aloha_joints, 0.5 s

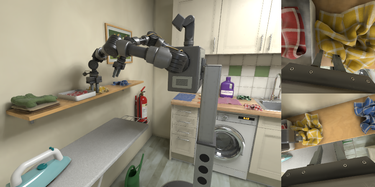R joints 121 -14 -113 73 -67 12 -3, 608 73 1315, 44 1 -90, 2 -100 0, 37. L joints 108 11 -132 55 -66 35 -52, 682 244 1204, 3 -1 -100, -13 -99 0, 32. Torso joints 946. Base. Camera -136 1072 1451, 44 -87 -23, -89 -45 -1
[1.884, 0.192, -2.300, 0.954, -1.149, 0.609, -0.905, 0.29, 2.119, -0.238, -1.973, 1.277, -1.175, 0.205, -0.050, 0.34, 0.946, 0.000, 0.000, 0.000]

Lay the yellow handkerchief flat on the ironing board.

[1.887, 0.188, -2.292, 0.961, -1.153, 0.606, -0.897, 0.20, 2.119, -0.239, -1.973, 1.274, -1.175, 0.206, -0.051, 0.34, 0.946, 0.000, 0.000, 0.000]
